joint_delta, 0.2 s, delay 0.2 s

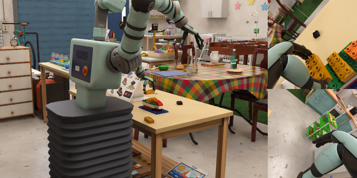R joints 28 147 2 126 137 -72 85, 371 -312 434, 0 0 -100, 91 -42 0, 81, tips 13 -10 103, 18 89 104, 3 90 105. L joints 46 51 -46 122 63 -104 99, 477 169 113, 0 0 -100, -100 -1 0, 58, tips 13 -5 104, 18 -76 105, 3 -77 105. Torso joints 249. Base. Camera -724 -1472 563, 54 82 -21, 83 -55 0

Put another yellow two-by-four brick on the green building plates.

Rt500500500i500500500 L493498494501484507494485t501480498i500513500m500507500 B500500500
